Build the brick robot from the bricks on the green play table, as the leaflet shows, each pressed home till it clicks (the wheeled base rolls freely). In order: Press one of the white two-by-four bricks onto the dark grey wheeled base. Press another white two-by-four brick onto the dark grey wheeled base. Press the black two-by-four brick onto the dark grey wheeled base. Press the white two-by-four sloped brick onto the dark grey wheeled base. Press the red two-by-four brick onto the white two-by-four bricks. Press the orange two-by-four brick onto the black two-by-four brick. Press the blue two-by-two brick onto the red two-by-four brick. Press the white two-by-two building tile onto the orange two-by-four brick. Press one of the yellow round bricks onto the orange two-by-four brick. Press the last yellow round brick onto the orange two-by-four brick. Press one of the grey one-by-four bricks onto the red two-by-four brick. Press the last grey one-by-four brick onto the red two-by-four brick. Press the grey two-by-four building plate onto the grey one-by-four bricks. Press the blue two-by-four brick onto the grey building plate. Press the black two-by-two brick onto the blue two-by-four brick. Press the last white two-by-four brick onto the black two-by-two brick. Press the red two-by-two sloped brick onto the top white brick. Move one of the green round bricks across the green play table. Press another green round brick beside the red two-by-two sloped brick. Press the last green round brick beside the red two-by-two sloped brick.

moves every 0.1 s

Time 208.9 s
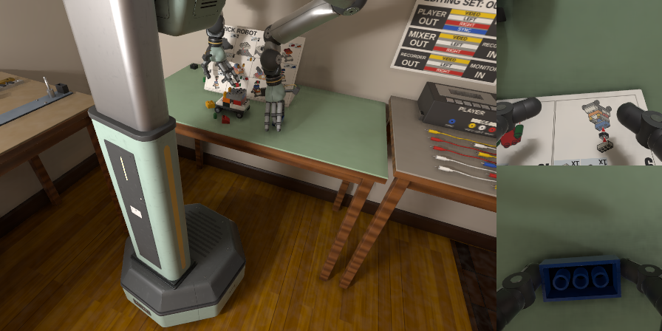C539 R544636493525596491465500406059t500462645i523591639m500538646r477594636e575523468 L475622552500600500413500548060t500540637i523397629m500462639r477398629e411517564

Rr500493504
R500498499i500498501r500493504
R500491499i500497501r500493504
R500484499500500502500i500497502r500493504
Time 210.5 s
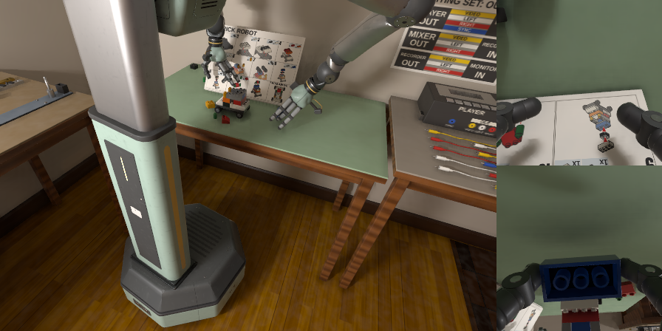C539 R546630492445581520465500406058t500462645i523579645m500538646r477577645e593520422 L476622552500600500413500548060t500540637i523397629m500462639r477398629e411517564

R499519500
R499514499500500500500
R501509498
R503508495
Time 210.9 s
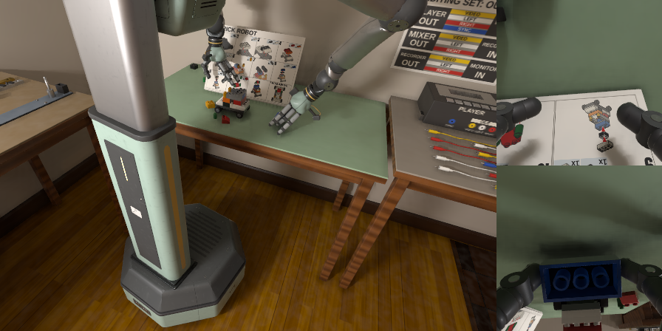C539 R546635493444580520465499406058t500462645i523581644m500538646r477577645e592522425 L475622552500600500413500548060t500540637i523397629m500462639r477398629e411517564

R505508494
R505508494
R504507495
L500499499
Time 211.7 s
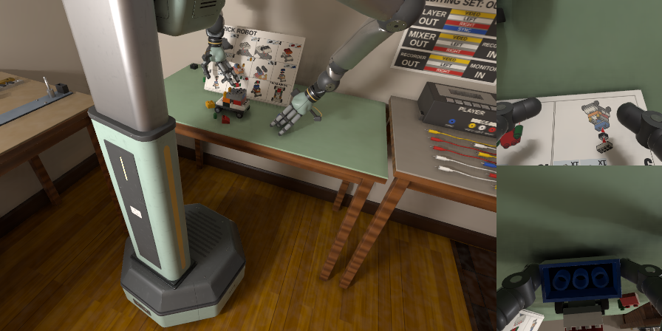C539 R547636493443580519464497407059t500462645i523585642m500538646r477577645e592523425 L475622552500600500413500548060t500540637i523397629m500462639r477398629e411517564

Rt500499500i500500501m500501500
Ri500499501
Rt500499500i500496502m500501500
R499502497m500501500
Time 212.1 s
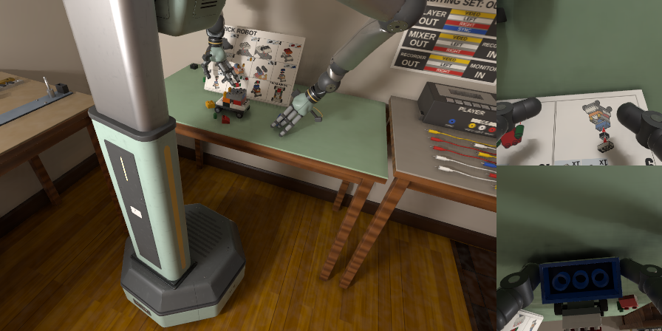C539 R548637492444580519465497406063t500460645i523589640m500540646r477577645e592523425 L475622552500600500413500548060t500540637i523397629m500462639r477398629e411517564

R499497498t500495500i500496502m500505500r500502499
R500490498t500492500i500504497m500507500r500512494
R500483499t500493500i500510493m500506500r500517491
R499479499501500498500i500514490m500503500r500516490
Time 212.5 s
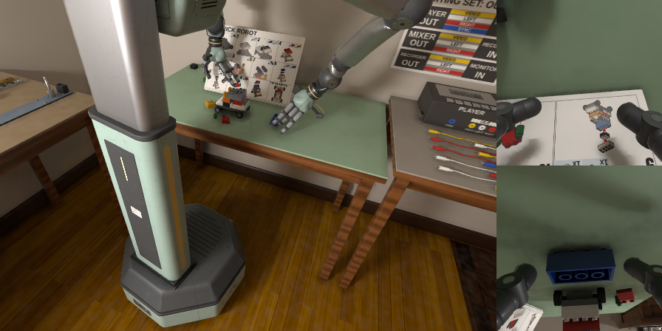C539 R548632492444581520465499406075t500454645i523593637m500546646r477590639e593521422 L476622552500600500413500548060t500540637i523397629m500462639r477398629e411517564

R497484500497500489500i500511492r500513491
R496491501492500479500i500507495r500510492
R495495501490500474500i500503497
R496495501490500473500i500501499e497492539
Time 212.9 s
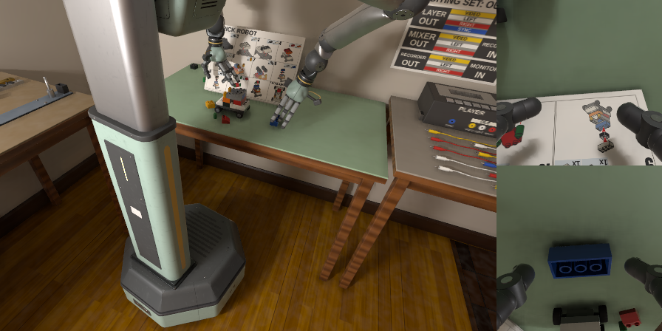C539 R547628492467594512465500406076t500453645i523601631m500546646r477600631e593516427 L475622552500600500413500548060t500540637i523397629m500462639r477398629e411517564

R496496500490500473500i500502498r500502498e492494551
R497496501491500474500
R498497501494500484500
R499498500
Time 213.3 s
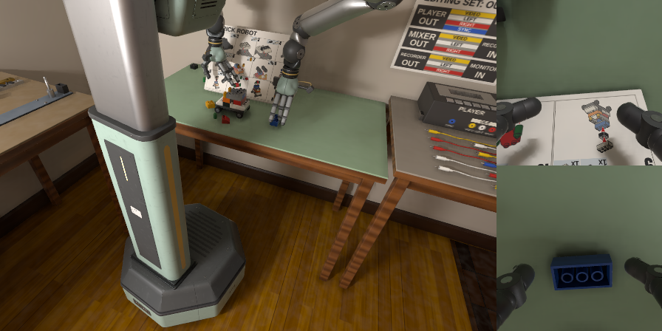C539 R547627492499600501465500406076t500452645i523600631m500546646r477602629e590515445 L475622552500600500413500548060t500540637i523397629m500462639r477398629e411517564

hold
Ri500503497
R498500499500500498500
R492503501497500491500
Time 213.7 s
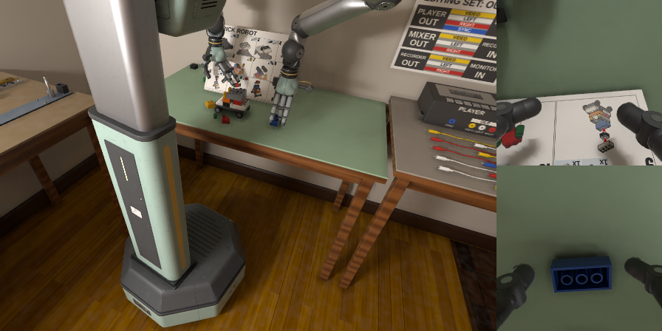C539 R547627492503600499465500406076t500452645i523600631m500546646r477602629e589515447 L476622552500600500413500548060t500540637i523397629m500462639r477398629e411517564

R486506503493500484500
R483507505492500480500e460511566
R482507505493500480500e448506570
R483507505493500479500e439503568
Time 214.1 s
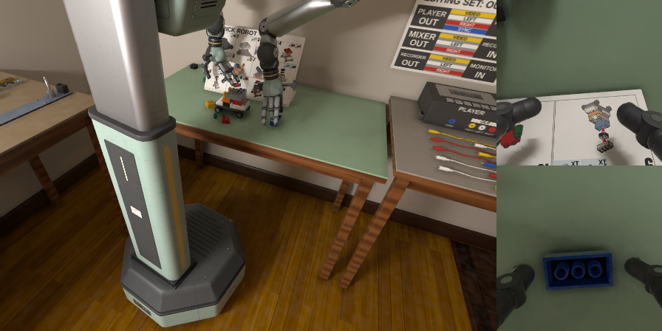C539 R541631494530595488465499406076t500452645i523600631m500546646r477602629e574518472 L475622552500600500412500548060t500540637i523397629m500462639r477398629e411517564

R485507504493501480500e433504560
R491507502496501488500e454502535
R497508501e477502515
R501508499500500499500
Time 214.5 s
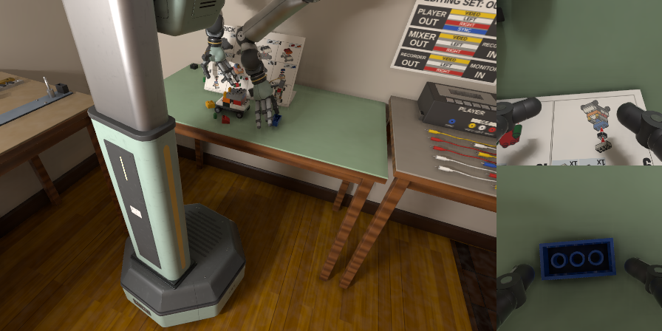C539 R538634495544588483464500407076t500452645i523600631m500546646r477602629e554519489 L475622552500600500413500548060t500540637i523397629m500462639r477398629e411517564

R501506498
R500503498
hold
hold
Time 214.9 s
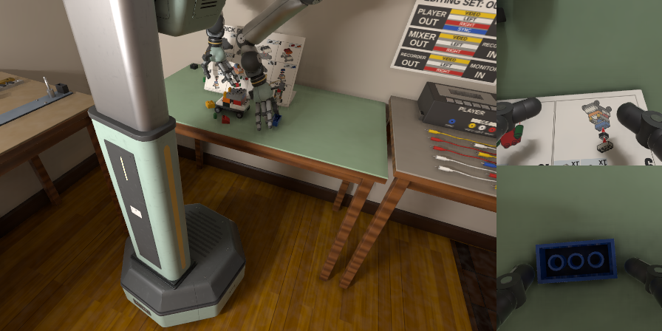C539 R538636495544588483465500406076t500452645i523600631m500546646r477602629e553521489 L475622552500600500413500548060t500540637i523397629m500462639r477398629e411517564

hold
Rt500501500i500502498m500498500
Rt500504500m500494500
Rt500508500m500491500
Rt500510500i500503497m500495500
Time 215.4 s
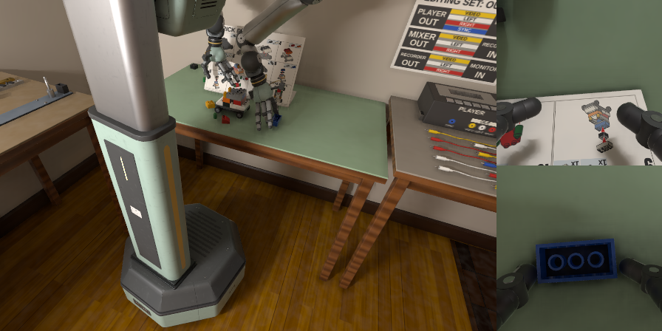C539 R538636495544588483465500406066t500456645i523599632m500540646r477602629e554521489 L475622552500600500413500548060t500540637i523397629m500462639r477398629e411517564

Rt500504500m500495500
Rt500504500m500496500
Rt500501500
Rt500506499i500502499m500491499r500497503
Rt500511499i500498502m500485498r500494505
Rt500512498i500495504m500483497
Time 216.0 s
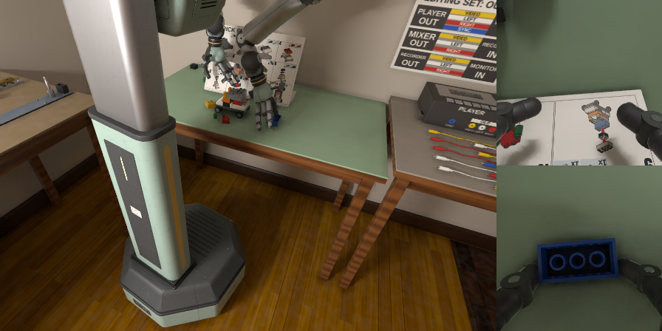C539 R538636495544588483465500406059t500460645i523600632m500537646r477600631e554521489 L475622552500600500413500548060t500540637i523397629m500462639r477398629e411517564

Rt500513498i500494505m500482497r500494505
Ri500493505r500494505
Ri500494504r500493505
Ri500495503r500493505
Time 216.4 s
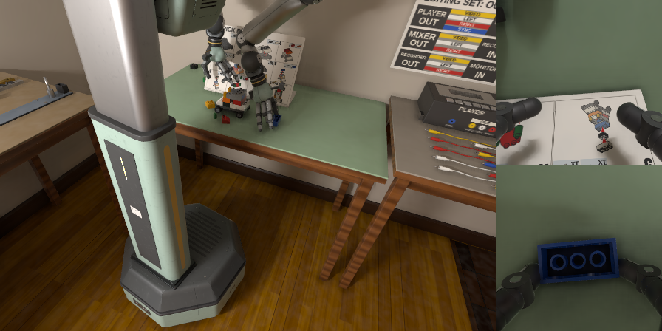C539 R538636495544588483465500406058t500461645i523593637m500537646r477595636e554521489 L475622552500600500413500548060t500540637i523397629m500462639r477398629e411517564

Ri500494504r500494504
Ri500493504r500494504
R500499499
R500495500
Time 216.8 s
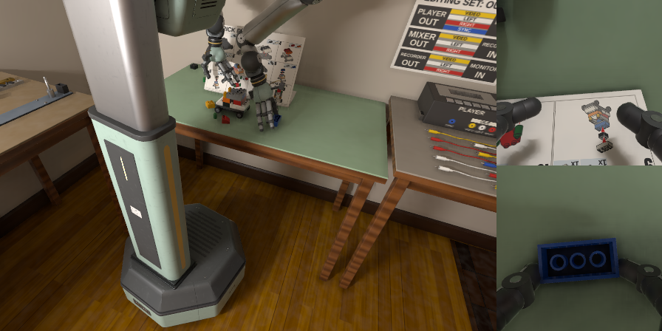C539 R538636495544588483465500406058t500461645i523585642m500537646r477586642e554521489 L475622552500600500413500548060t500540637i523397629m500462639r477398629e411517564

R500491499501500502500i500497502r500499500e505487501
R502491498504500512500i500497502e530479485
R504492497508500523500e557475461
R505494496510500528500i500499500r500497501
